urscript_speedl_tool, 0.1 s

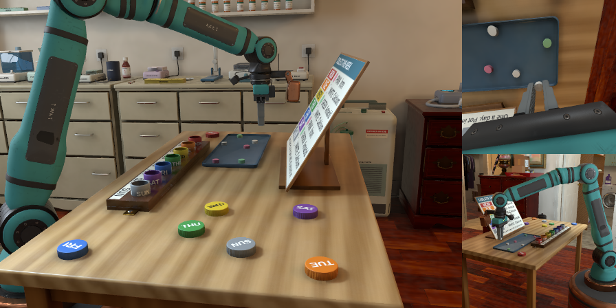R 91 266 1374, 1 100 0, 4 0 100, 16. Camera 1091, -1 26 96, 100 3 0

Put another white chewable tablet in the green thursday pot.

speedl(in_tool([0.138, -0.160, -0.072, -0.03, -0.02, -0.62]), a=5)
rq_move(228)
